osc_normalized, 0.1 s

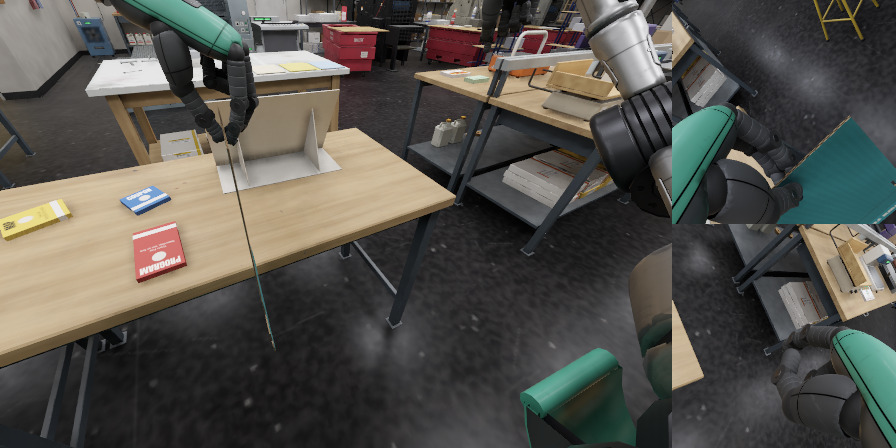R 536 -524 419, -10 -15 -98, 63 -77 5, 0, tips 33 78 94, 29 110 121, 6 41 64, -10 38 59, -22 38 55. L 441 -35 371, 1 0 -100, 18 98 0, 0, tips 16 -40 124, 24 -53 125, 8 -50 124, -10 -43 56, -22 -42 51. Base. Camera 115 -35 493, 69 -31 -66, -38 -92 3

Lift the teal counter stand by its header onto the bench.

[0.000, 0.000, 0.000, 0.000, 0.000, 0.000, 1.00, 0.000, 0.000, 0.000, 0.000, 0.000, 0.000, 0.000, 0.000, 0.000, 0.000, 0.000, 0.000, 0.000, 0.000, 0.000, 0.000, 0.000, 0.000, 0.000, 0.000, 0.000, 1.00, 0.000, 0.000, 0.000, 0.000, 0.000, 0.000, 0.000, 0.000, 0.000, 0.000, 0.000, 0.000, 0.000, 0.000, 0.000, 0.100, 0.074, 0.035]
